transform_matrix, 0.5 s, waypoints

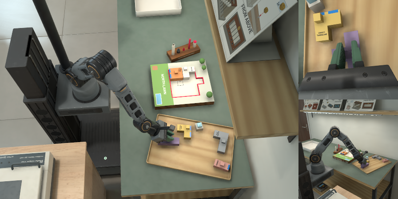R 485 -307 54, 69 -8 -72, -11 -99 0, 17. Base. Camera 378 -943 1485, 1 51 -86, 100 -6 -2
matrix: 0.719 -0.115 0.685 0.485 -0.080 -0.993 -0.083 -0.307 0.690 0.005 -0.724 0.054; gripper: 0.017
base: 0.000 0.000 0.000

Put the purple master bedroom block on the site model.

matrix: 0.705 -0.226 0.672 0.490 -0.154 -0.974 -0.166 -0.299 0.692 0.014 -0.722 0.110; gripper: 0.000
